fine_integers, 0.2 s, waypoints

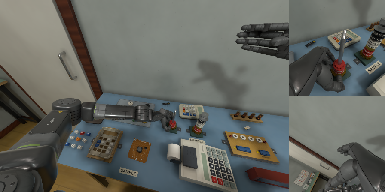R 461 -114 505, -19 98 -3, 98 19 -1, 96, tips 15 -12 123, 21 106 124, 4 106 125, -13 107 122, -28 104 102. L 496 26 30, -6 -63 -78, -100 9 0, 27, tips 16 -17 107, 16 -76 107, 6 -43 74, -10 -40 66, -21 -38 59. Camera 103 30 569, 70 28 -65, 36 -93 -2
46145,-11372,50473,-10888,-13132,-10435,9600,1494,-1202,12307,2111,10563,12425,395,10631,12533,-1255,10666,12163,-2814,10435,10223,49648,2557,2965,17310,-19006,6121,2740,1602,-1725,10671,1632,-7591,10747,630,-4340,7403,-971,-4030,6586,-2135,-3850,5898

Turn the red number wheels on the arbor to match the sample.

46146,-11384,50484,-10883,-13149,-10445,9600,1492,-1200,12307,2112,10562,12425,393,10631,12533,-1256,10666,12164,-2815,10434,10224,49596,2053,2892,17358,-18919,6202,2695,1677,-1726,10600,1634,-7601,10746,631,-4426,7328,-979,-4041,6549,-2118,-3854,5884
